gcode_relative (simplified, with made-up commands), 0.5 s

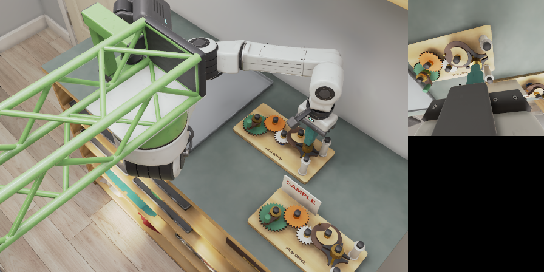R 770 -118 923, -1 0 -100, -3 -100 0, 0. Base. Camera 50 -431 1916, 42 43 -80, 70 -71 -2

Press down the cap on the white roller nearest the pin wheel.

G91 G1 X32.6 Y-22.7 Z12.0
